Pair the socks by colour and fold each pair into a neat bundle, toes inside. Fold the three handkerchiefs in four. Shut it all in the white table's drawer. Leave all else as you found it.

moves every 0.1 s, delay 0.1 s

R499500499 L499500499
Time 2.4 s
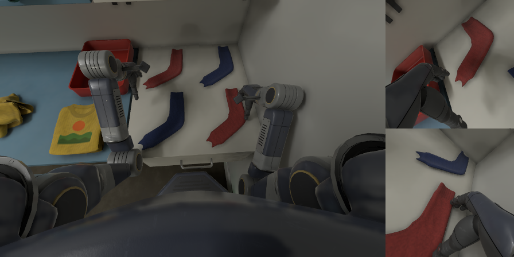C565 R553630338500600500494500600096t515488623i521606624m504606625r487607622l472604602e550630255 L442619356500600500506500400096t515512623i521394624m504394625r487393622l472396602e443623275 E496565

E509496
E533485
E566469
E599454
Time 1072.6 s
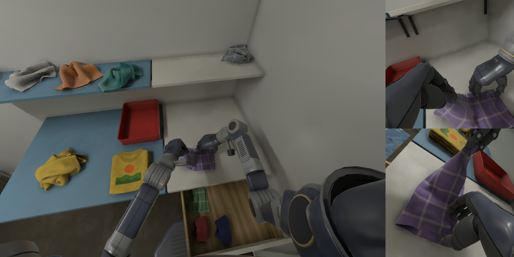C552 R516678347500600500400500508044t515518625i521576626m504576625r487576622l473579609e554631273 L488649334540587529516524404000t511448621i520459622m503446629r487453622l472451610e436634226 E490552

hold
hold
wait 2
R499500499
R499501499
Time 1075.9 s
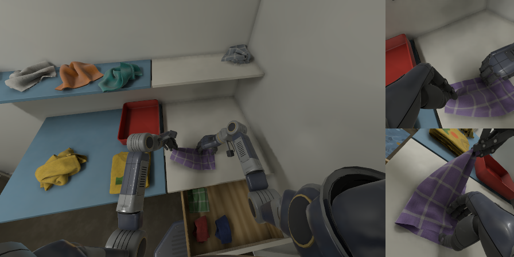C552 R516680348500600501400499508044t515518624i521576625m504576625r487576622l473579609e554631273 L476655341541591490505487401000t511447620i520460622m503445629r487453622l472451610e449633248 E490552

L493508507492502500500
L492508507491502500500
L493509508491503501500
L494510508491503501500
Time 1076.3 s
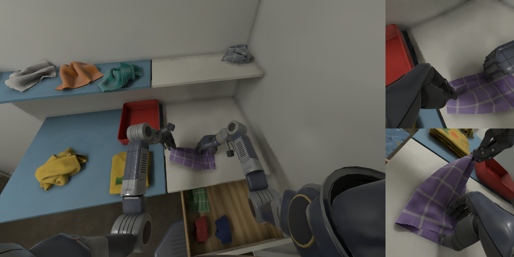C552 R516680347500600501400499508044t515518624i521576625m504576625r487576622l473579609e554631273 L473658344540589476501474403000t511447620i520459622m503445629r487453622l472451610e452630257 E490552

Rt499498500 L494510507491502501500
L495510507492502501500
Ri499499500 L496509506493502501500
L497507505495502501500
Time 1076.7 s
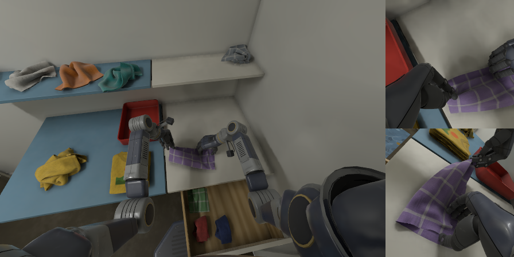C552 R516680347500600501400499508044t515518624i521576625m504576625r487576622l473579609e554631273 L470663347537584461497459409000t511447620i520459622m503445629r487453622l472451610e453626267 E490552

L498505503496501500500
L499502501
hold
L499500499
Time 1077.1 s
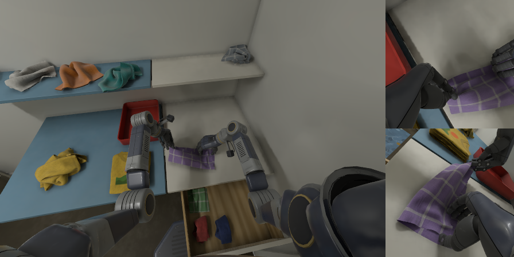C552 R516680347499600501400499508044t515517624i520576625m504576625r487576622l473579609e554631272 L470665349536582455496453412000t511447620i520459622m503445629r487453622l472451610e453624272 E490552

Ri501500500
Rt500498500
hold
L499501501500501501500
Rt500499500 L499504502499501502500
L499506504499501502500
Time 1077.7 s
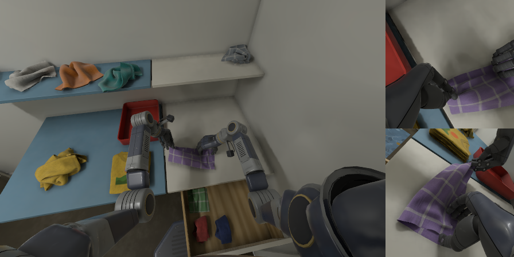C552 R516680347499600501400499508045t515517624i521576625m504576625r487576622l473579609e554631272 L470666349535582455496453412000t511447620i520459622m503445629r487453622l472451610e453623272 E490552

L499507505499501503500
L499507505499502503500
L499508504499502503500
Ri500499500 L499509504499502503500
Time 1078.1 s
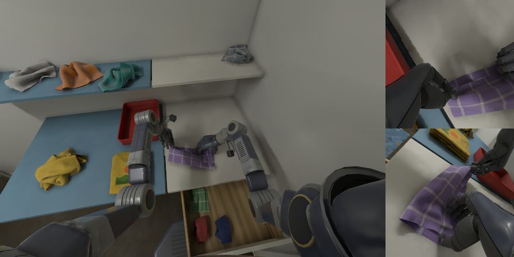C552 R516680347499600501400499508044t515517624i521576625m504576625r487576622l473579609e554631272 L469668352531582452496451413000t511447620i520459622m503445629r487453622l472451610e453621275 E490552

L499509504499502503500
Ri500499500 L499509504499502504500
Ri500499501 L499509504500502504500
L500508503500502503500
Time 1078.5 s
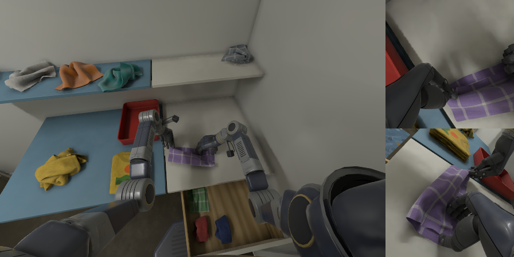C552 R516680347499600501400499508044t515517624i521576625m504576625r487576622l473579609e554631272 L469673354525583450496449414000t511447620i520459622m503445629r487453622l472451610e453619279 E490552

Rt500500501 L500508502500502503500
L500507501500501503500
Rt500501500 L500505501500501502500
L500503500
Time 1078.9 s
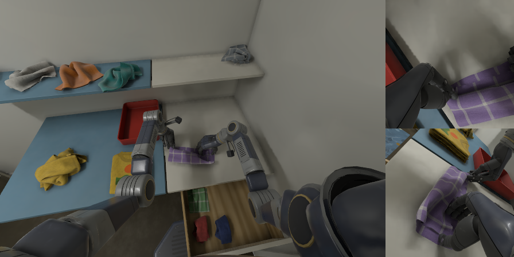C552 R516680347499600501400499508044t515517625i521576626m504576625r487576622l473579609e554631272 L469676356520584449495449414000t511447620i520459622m503445629r487453622l472451610e453617281 E490552

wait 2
Ri500500499 L499499498
hold
Rt501501500 Lt509471482m502517491
Lt507483491i499504498m501509495r500494500l499495500
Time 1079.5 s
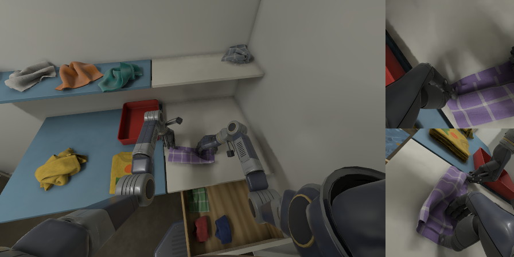C552 R516680347499600501400499508044t515517624i521576626m504576625r487576622l473579609e554631272 L469677356518584449496449414000t511447620i520459622m503445629r487453622l472451610e453617281 E490552

L499499500t505509501i501486503m500494498r500487500l499487501
Lt504525504i501475503m500489497r500476501l500481500
L499499500t505530505i501474503m501487497r500484500
Lt506535505m502488497r500489499l501493499
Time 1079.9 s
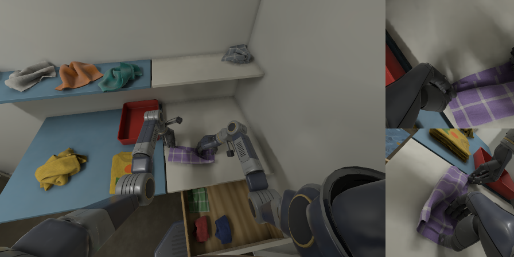C552 R516680347500600501400499508044t515517624i521576625m504576625r487576622l473579609e554631272 L469677356518584449496449414000t511455621i520449623m503437627r487435623l471436610e453616282 E490552

Ri499499500 L499499500t502516502i500489501m501494499l501494499
Lt500504500m500499500
L499499500t499497500
Ll500499500
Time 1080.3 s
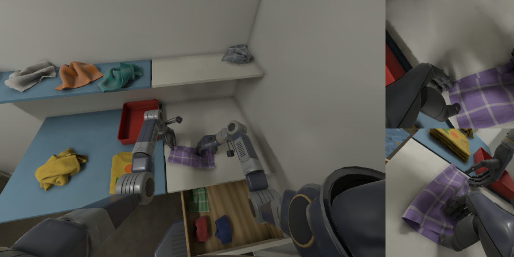C552 R516680347500600501400499508044t515517624i520576625m504576625r487576622l473579609e554631272 L469677357518584449496449414034t515479624i521430625m504429625r487429621l472428609e452616282 E490552

L499499499
Ri501499500
Ri501499501
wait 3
R500502498 L499499502t500508500i500492500m500492500r500492500l500492500
R500500498 L498498505
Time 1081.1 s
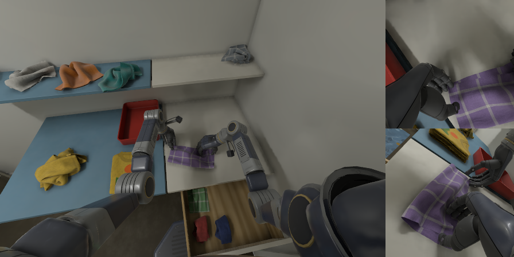C552 R516680347499600501400499508043t515518624i521575626m504576625r487576622l473579609e554631272 L469677357518584449496449414032t515476624i521430625m504430626r487429621l472428609e452616282 E490552

R500498498i500500499 L496497507i500494500
R499495498 L496495508
R499492498t499499500i500501500 L497493506502501500500
R499491499i500501500 L498491504504502499500
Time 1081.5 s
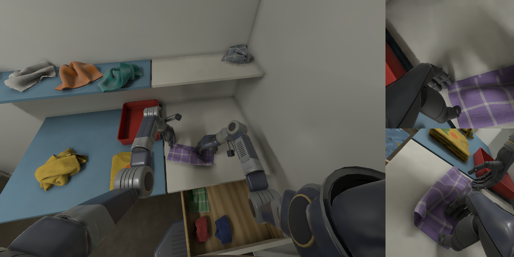C552 R516679347499600500400499508043t516518624i521575625m504576625r487576622l473579609e554631272 L468675360518584448495448414047t515484624i521423625m504422626r487421621l472420609e452612286 E490552

R500491499 L499489502507503498500
R500491500 L499487500509504497500
R500491500 L499486499509505497500
R500490500 L499486498509506497500
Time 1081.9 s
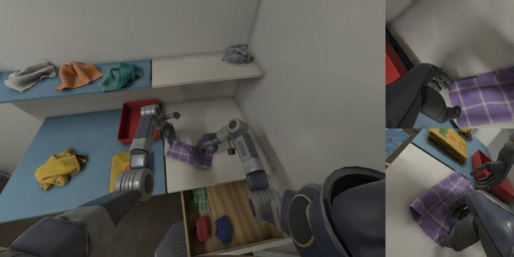C552 R516675347500600501400500508044t515517624i521576625m504576625r487576622l473579609e554631273 L467671363518588456490457410047t515484624i521423625m504422626r487421621l472420609e452615283 E490552

R500491501 L499488498509506497500
R500492501 L499489497509506497500
R500492501 L500489496509506497500
R500492501 L501490494508507497500
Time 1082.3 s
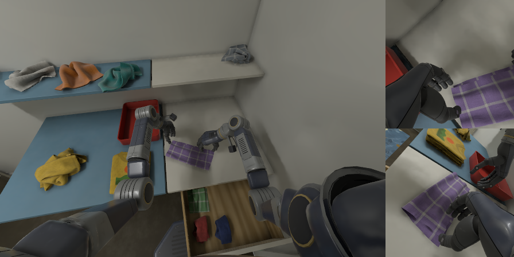C552 R516671348500600500400499508044t515517624i521576625m504576625r487576622l473579609e554631274 L467666363519593467480471406047t515484624i521423625m504422626r487421621l472420609e451619278 E490552

R500492501 L501491492508507497500
R501493501 L501492491508507497500
R501493502 L502493490508507497500
R501493502 L502493489508506497500
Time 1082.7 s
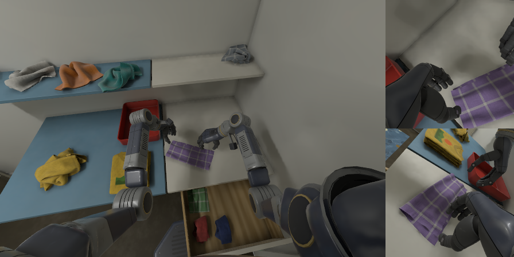C552 R517668349500600500400500508044t515517624i521576625m504576625r487576622l473579609e555630275 L468662361520595477469484406047t515484624i521423625m504422626r487421621l472420609e451624272 E490552

R500493502 L502494488507506497500
R500494502 L503495489506506497500
R500496501 L502496490505505498500
R500497501 L501497492504503499500
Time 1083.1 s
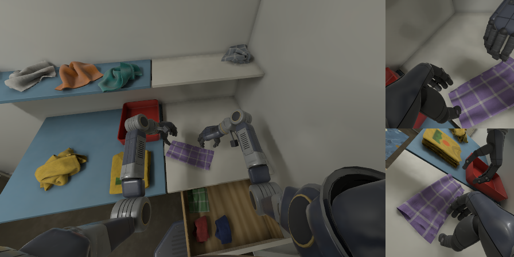C552 R517665351500600501400500508044t515517624i521576625m504576625r487576622l473579609e555629277 L469659357522596485461495408047t515484624i521423625m504422626r487421621l472420609e450627266 E490552

R500498500 L500498495502502499500
hold
hold
hold
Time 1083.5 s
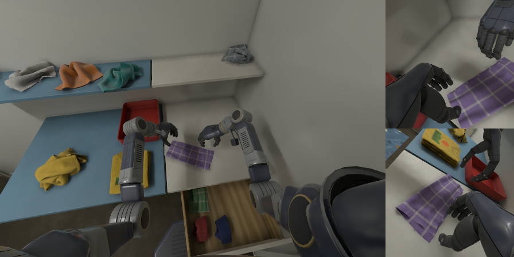C552 R518665351500600500400499508044t515517624i521576625m504576625r487576622l473579609e555629278 L470658355523597489457500410047t515484624i521423625m504422626r487421621l472420609e449628263 E490552

R499500500 L500500497501502500500t500496500i500502500m500501500r500502500l500502500
R498500500500501500500 L501500494502506500500t501492499i500504499m500503499
R497499501 L501501492503509501500t500499500i500501500m500502500l500501500
R496499502500502500500 L501501491504510501500
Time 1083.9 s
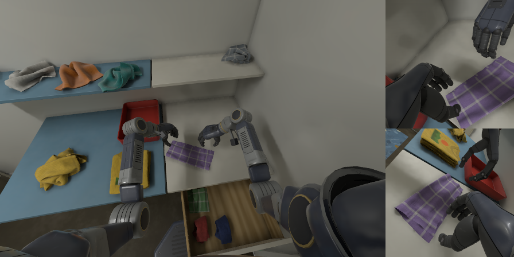C552 R517665352499600500400499509044t515517624i521576625m504576625r487576622l473579609e555629278 L470658354522597489451501413040t515479624i521425625m504424625r487423621l472421609e449628263 E490552

R496499502 L501500490504512501500
R495500502500502500500 L501500490504514502500
R494500502500502500500 L501500490504514502500
R494499502500502500500 L502501490504513501500
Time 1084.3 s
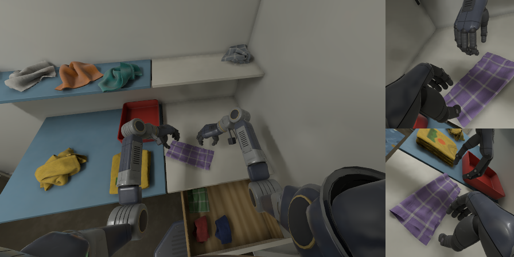C552 R516665353499600500401499512044t515517624i521576625m504576625r487576622l473579609e555628279 L471658350518598492435505424043t515482624i521424625m504424626r487423621l472421609e448629262 E490552

R494499502500502500500 L502501490504513501500e502499503
R494500501500502500500 L502502490504514502500
R494500501500502500500 L502502491505514502500
R493499501500502500500 L501502491505514501500
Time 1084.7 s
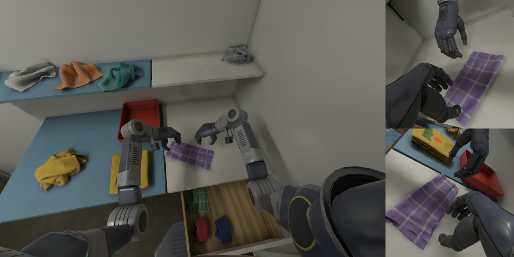C552 R513664354499600500401499514044t515517624i521576625m504576625r487576622l473579609e554628280 L472659347514599494422507437044t515482624i521424625m504424626r487423621l472421609e448629261 E490552

R493499501501502500500 L501502490504514501500
R493500501501502499500 L502502490504514502500
R493500500500502500500 L502502491504513502500
R493499500500502500500 L502502491504513501500
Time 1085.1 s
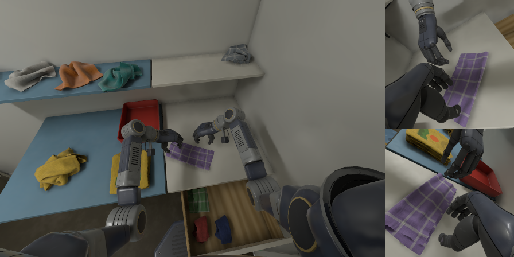C552 R510664356500600500402500518044t515517624i521576625m504576625r487576622l473579609e554628281 L473660343510599499409509459044t515482624i521424625m504424626r487423621l472421609e447629261 E490552

R492500500500502500500 L503502491504514501500
R491500500500502500500 L503503491504514502500
R491500500500503500500 L505503491504514502500
R491501499500503500500 L507503492504514501500
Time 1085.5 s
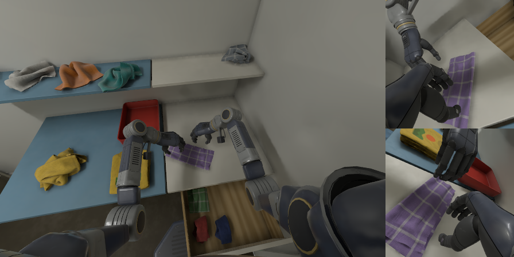C552 R507664356499600500402500521044t515517624i521576625m504576625r487576622l473579609e553628281 L474661340508600503403509477044t515482624i521424625m504424626r487423621l472421609e446629261 E490552

R490502499500503500500 L510504492504513501500
R489502499500503500500 L512505492505513502500
R489504498501503500500 L514506492505514502500
R488505498501503500500 L514507493504514501500
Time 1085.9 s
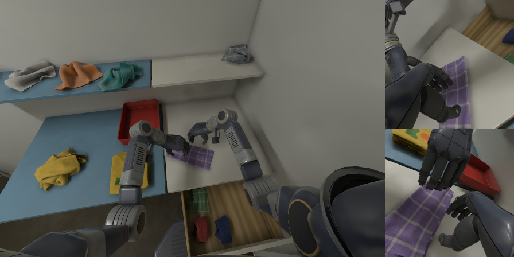C552 R503665357499600500403500526044t515517624i521576625m504576625r487576622l473579609e552628281 L479663337507599509400507501044t515482624i521424625m504424626r487423621l472421609e446629261 E490552

R488505498500503500500 L514508494504514501500
R489505499500503500500 L513508495504513501500
R490506498500503500500 L511509497505513502500
R491507497500502500500 L509510498504513502500
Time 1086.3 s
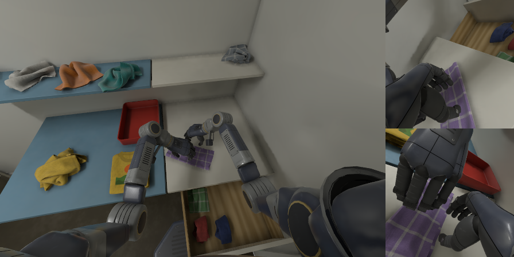C552 R498668356499600500405499530044t515517624i521576625m504576625r487576622l473579609e550629280 L486667335507599513403504522044t515482624i521424625m504424626r487423621l472421609e447629262 E490552

R492509496 L506512500502508501500
R494511495 L504513503
R495511495 L502512504
R496509495 L501510503
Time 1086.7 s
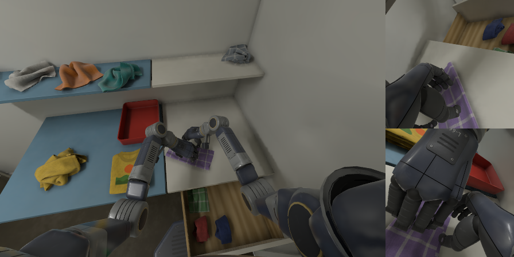C552 R495672355499600500405499532044t515517624i521576625m504576625r487576622l473579609e549629279 L488672336507599516405502532044t515482624i521424625m504424626r487423621l472421609e448628265 E490552

R498505497
L499501499
R500499498500501500500
hold
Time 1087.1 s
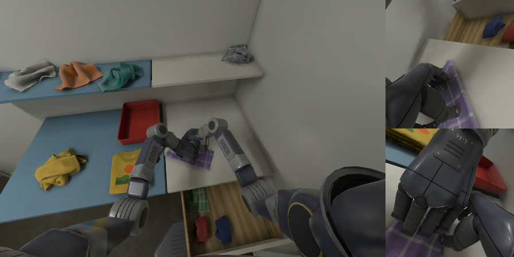C552 R494675354499600500405499532044t515517624i521576625m504576625r487576622l473579609e549630278 L489675337507599516405502532044t515482624i521424625m504424626r487423621l472421609e448627266 E490552

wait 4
R500499500
hold
hold
hold
